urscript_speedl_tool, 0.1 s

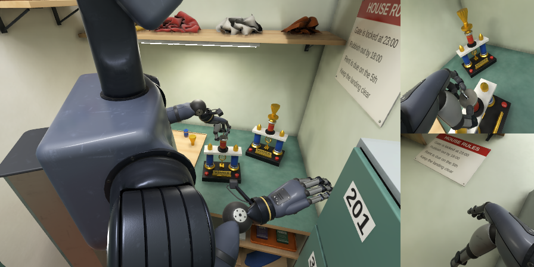R 294 465 379, 81 54 22, 52 -84 14, 96, tips 15 -12 123, 21 106 124, 4 106 125, -13 107 122, -28 104 102. L 110 580 831, 22 95 -21, -68 -1 -74, 22, tips 17 -21 107, 17 -71 108, 6 -45 63, -10 -42 56, -22 -42 51. Base. Camera 1602, -1 55 83, 100 1 0

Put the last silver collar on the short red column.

speedl(in_tool([0.000, 0.000, 0.000, 0.00, 0.00, 0.00]), a=5) # right
rq_move(0) # right
set_thumb([0.000, 0.000, 0.000]) # right
set_index([0.000, 0.000, 0.000]) # right
set_middle([0.000, 0.000, 0.000]) # right
set_ring([0.000, 0.000, 0.000]) # right
set_little([0.000, 0.000, 0.000]) # right
speedl(in_tool([0.003, -0.001, -0.009, 0.00, 0.00, 0.00]), a=5) # left
rq_move(201) # left
set_thumb([0.005, 0.063, 0.033]) # left
set_index([-0.010, -0.079, 0.031]) # left
set_middle([0.000, 0.000, 0.000]) # left
set_ring([0.000, 0.000, 0.000]) # left
set_little([0.000, 0.000, 0.000]) # left
set_base([0.000, 0.000, 0.00])
